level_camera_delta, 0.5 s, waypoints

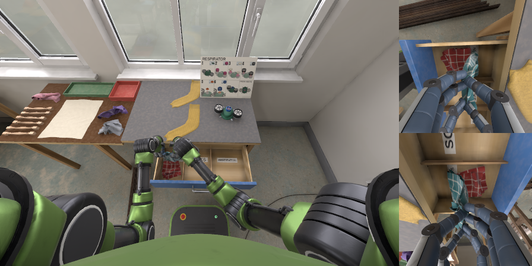R -158 798 362, -36 93 -2, 6 1 -100, 0, tips 0 -6 145, 12 7 147, -12 5 148. L -225 797 367, 5 100 0, 15 -1 99, 0, tips 0 6 145, 12 -6 146, -12 -3 147. Base. Head 0 57. Camera 1601, 0 84 54, 100 0 0

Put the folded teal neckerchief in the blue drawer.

R498508453494500500500t500513494i500489495m500487494 L499508452494500501500t500473483i500521489m500524486 B500500500
